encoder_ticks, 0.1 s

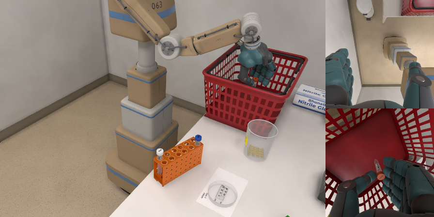R joints 48 6 73 29 -104 -37, 653 -76 1075, 14 35 -93, 51 78 37, 16, tips 0 -22 180, 43 20 184, 14 20 184, -14 20 184, -43 20 184. L joints 26 133 127 -40 87 -56, 281 339 1387, 0 0 -100, 0 -100 0, 156, tips 0 97 180, 43 -93 183, 14 -93 183, -14 -93 183, -43 -93 183. Torso joints 666. Camera 882 -1159 1617, -45 69 -57, 83 56 2
2593,2115,2881,2378,862,1622,16,0,-22,180,43,20,184,14,20,184,-14,20,184,-43,20,184,2344,3564,3497,1590,3034,1407,156,0,97,180,43,-93,183,14,-93,183,-14,-93,183,-43,-93,183,666

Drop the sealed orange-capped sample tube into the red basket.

2596,2147,2955,2442,830,1654,32,0,-33,181,43,30,184,14,31,184,-14,30,184,-43,30,184,2344,3565,3498,1590,3033,1407,156,0,97,180,43,-93,183,14,-93,183,-14,-93,183,-43,-93,183,666
